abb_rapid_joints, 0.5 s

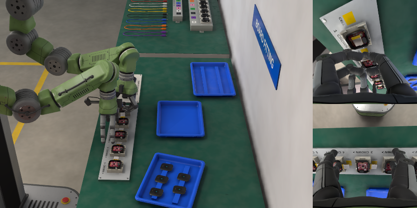R joints -26 -17 65 64 117 148 50, 442 -36 848, 1 -4 -100, -8 100 -5, 126, tips 18 -74 147, 18 74 147, -18 75 146, -18 -74 147. L joints -7 -14 63 60 137 143 -61, 474 93 839, -6 -22 -97, 96 -28 1, 0, tips 0 0 146, 18 -11 108, -18 -11 108, -18 12 108. Torso joints 678. Base. Camera 776 -1388 1883, -9 83 -55, 99 11 0
T_ROB_R: MoveAbsJ [-25.7,-16.7,65.1,63.9,116.9,148.1,49.7], vmax, fine, tool0;
T_ROB_R: g_MoveTo 126.1;
T_ROB_R: Set_thumb [18.4,-73.9,146.6];
T_ROB_R: Set_index [18.4,73.7,146.7];
T_ROB_R: Set_middle [-18.4,75.0,146.3];
T_ROB_R: Set_ring [-18.4,-73.7,146.7];
T_ROB_L: MoveAbsJ [-7.0,-13.9,63.1,60.1,137.4,143.2,-61.3], vmax, fine, tool0;
T_ROB_L: g_MoveTo 0.0;
T_ROB_L: Set_thumb [0.3,-0.1,146.4];
T_ROB_L: Set_index [18.4,-11.4,108.2];
T_ROB_L: Set_middle [-18.4,-11.2,108.2];
T_ROB_L: Set_ring [-18.4,11.5,108.1];
Set_torso [677.6];
Set_base [0.0,0.0,0.0];

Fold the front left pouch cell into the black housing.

T_ROB_R: MoveAbsJ [-25.9,-16.7,65.6,63.1,116.2,148.6,49.3], vmax, fine, tool0;
T_ROB_R: Set_thumb [18.4,-73.8,146.7];
T_ROB_R: Set_index [18.4,73.6,146.7];
T_ROB_R: Set_middle [-18.4,73.6,146.7];
T_ROB_R: Set_ring [-18.4,-73.6,146.7];
T_ROB_L: MoveAbsJ [-9.5,-12.9,64.5,59.3,135.8,145.5,-60.2], vmax, fine, tool0;
T_ROB_L: Set_thumb [-0.1,0.6,147.1];
T_ROB_L: Set_index [18.4,-11.5,108.4];
T_ROB_L: Set_middle [-18.4,-11.1,107.9];
T_ROB_L: Set_ring [-18.4,11.6,108.1];
